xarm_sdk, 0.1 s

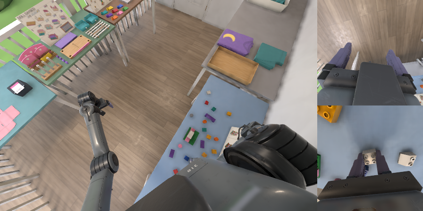R -77 -173 779, 0 0 -100, -87 50 0, 31. L 607 188 980, 0 0 -100, 0 -100 0, 94. Base. Camera 205 -28 1731, 27 -17 -95, -53 -85 0
right.set_servo_cartesian([-77.3, -172.8, 778.7, -179.9, -0.2, -120.0])
right.set_gripper_position(276)
left.set_servo_cartesian([606.8, 188.2, 979.5, -180.0, 0.0, 0.0])
left.set_gripper_position(850)
base.move(0.0, 0.0, 0.0)

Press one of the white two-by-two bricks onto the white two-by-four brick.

right.set_servo_cartesian([-76.9, -172.9, 794.6, -179.9, -0.2, -120.0])
right.set_gripper_position(0)
base.move(-0.1, 0.0, 0.0)
